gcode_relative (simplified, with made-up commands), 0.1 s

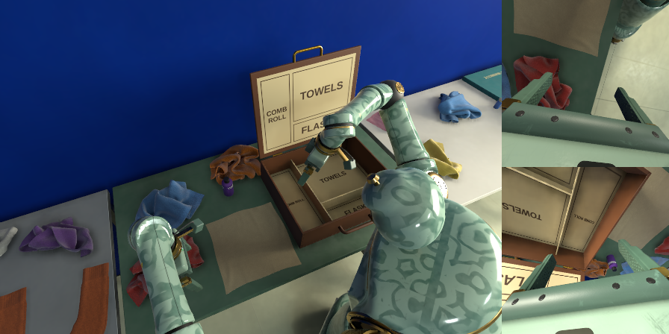R 444 -159 227, 27 0 -96, 0 100 0, 110. L 578 275 179, -16 -16 -97, -82 57 4, 110. Base. Camera 252 423 924, 39 -53 -75, -84 -55 -5

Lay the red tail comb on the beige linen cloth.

G4 P0
